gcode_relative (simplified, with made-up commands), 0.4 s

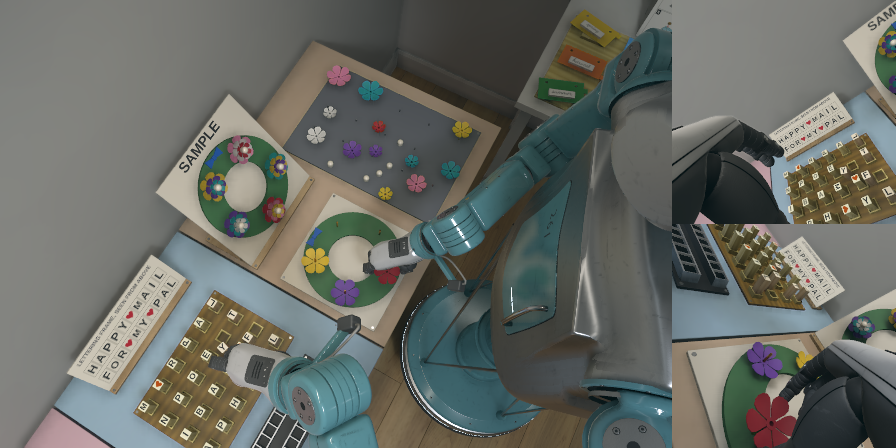R 337 -6 53, 0 1 -100, 97 26 0, 33, tips 15 13 124, 15 78 125, 6 44 70. L 473 250 303, 0 0 -100, -100 0 0, 96, tips 15 12 123, 21 -106 124, 4 -106 125. Base. Camera 344 286 1092, 11 -33 -94, -97 -25 -2

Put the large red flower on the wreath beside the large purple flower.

T1 G91 G1 X0.0 Y0.1 Z-10.4 A0.0 B0.0 C0.0 S28.8
